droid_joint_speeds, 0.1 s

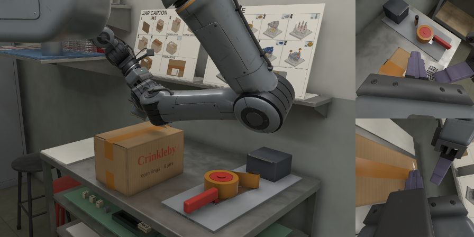R joints 16 38 -66 113 29 -36 -34, 502 -60 267, 86 35 -37, 48 -27 84, 0. L joints 84 11 -115 66 -23 30 -115, 566 -98 285, -7 -72 -69, -100 10 0, 0. Torso joints 662. Base. Camera -538 -411 525, 94 21 -26, 22 -98 1

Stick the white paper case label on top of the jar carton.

[0.00, 0.01, 0.01, 0.01, -0.01, 0.00, 0.01, 1.00, 0.00, -0.01, 0.00, -0.01, 0.00, 0.00, 0.00, 1.00, -0.001, 0.000, 0.000, 0.00]
